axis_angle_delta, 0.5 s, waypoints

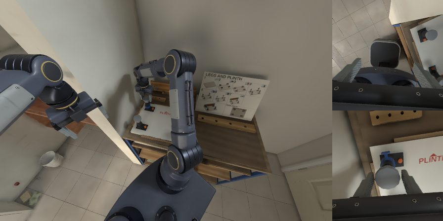R 515 -364 141, 1 0 -100, -90 -44 -1, 57. L 377 -15 366, 0 0 -100, 0 -100 0, 110. Base. Head -46 52. Camera 25 -56 727, 42 -44 -79, -73 -69 0

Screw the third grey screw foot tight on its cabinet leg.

right position: 0.0 0.0 0.0; rotation: 0.00 0.01 1.00 29.9; gripper: 4.4
left position: 0.0 0.0 0.0; rotation: -0.48 -0.88 -0.02 0.1
base: 0.0 0.0 0.0
head: 0.1 0.0
